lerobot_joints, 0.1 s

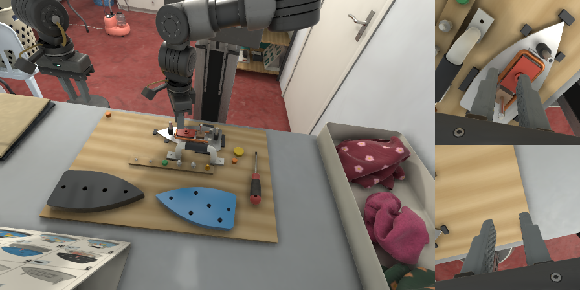R joints 118 37 -126 108 -65 15 -25, 510 -300 964, 0 1 -100, 5 -100 0, 28. L joints 100 -6 -109 93 -69 9 -52, 463 -30 895, 0 0 -100, -87 -49 0, 22. Torso joints 714. Camera 937 119 1367, -66 -3 -75, -17 98 11
{"right_j1.pos": 118.0, "right_j2.pos": 36.9, "right_j3.pos": -126.4, "right_j4.pos": 108.3, "right_j5.pos": -65.2, "right_j6.pos": 15.2, "right_j7.pos": -25.2, "right_grip.pos": 25, "left_j1.pos": 100.2, "left_j2.pos": -5.5, "left_j3.pos": -108.9, "left_j4.pos": 93.2, "left_j5.pos": -69.4, "left_j6.pos": 8.7, "left_j7.pos": -52.2, "left_grip.pos": 20, "t1.pos": 714.2}

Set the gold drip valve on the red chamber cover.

{"right_j1.pos": 117.9, "right_j2.pos": 36.9, "right_j3.pos": -126.5, "right_j4.pos": 108.3, "right_j5.pos": -65.1, "right_j6.pos": 15.2, "right_j7.pos": -25.2, "right_grip.pos": 25, "left_j1.pos": 100.6, "left_j2.pos": -0.3, "left_j3.pos": -110.0, "left_j4.pos": 92.6, "left_j5.pos": -69.5, "left_j6.pos": 9.4, "left_j7.pos": -37.6, "left_grip.pos": 20, "t1.pos": 714.7}
